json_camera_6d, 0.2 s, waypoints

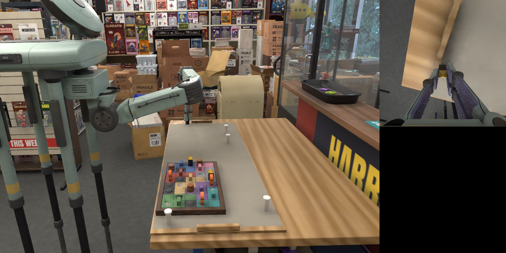R -14 -54 1617, 2 94 34, 33 31 -89, 17. Base. Camera 550, -2 -94 -34
{"arm": {"position": [-0.014, -0.054, 1.617], "rotation": [0.945, -0.128, 0.301, 0.326, 0.311, -0.893], "gripper": 0.017}, "base": [0.000, 0.000, 0.000]}

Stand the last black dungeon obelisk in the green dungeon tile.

{"arm": {"position": [-0.014, -0.057, 1.617], "rotation": [0.943, -0.131, 0.307, 0.333, 0.313, -0.889], "gripper": 0.008}, "base": [0.000, 0.000, -0.001]}
